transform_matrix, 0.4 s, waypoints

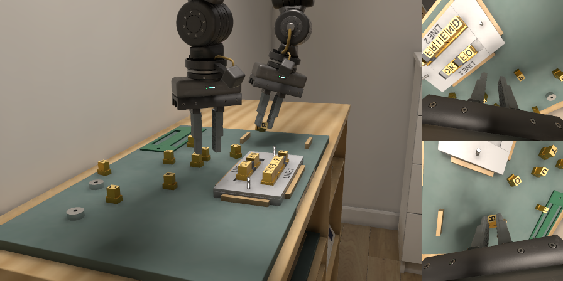R 465 -158 76, 26 12 -96, 79 55 28, 15. L 489 82 86, 2 -1 -100, 73 68 1, 23. Base. Camera 165 732 307, 42 -86 -28, -90 -43 -3
right matrix: -0.562 0.786 0.259 0.465 0.825 0.552 0.116 -0.158 -0.052 0.279 -0.959 0.076; gripper: 0.015
left matrix: -0.681 0.732 0.021 0.489 0.732 0.682 -0.014 0.082 -0.025 0.006 -1.000 0.086; gripper: 0.023
base: 0.000 0.000 0.000

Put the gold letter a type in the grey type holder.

right matrix: -0.305 0.950 0.063 0.469 0.807 0.223 0.546 -0.161 0.505 0.218 -0.835 0.083; gripper: 0.000
left matrix: -0.997 0.055 0.046 0.559 0.054 0.998 -0.023 0.094 -0.047 -0.021 -0.999 0.088
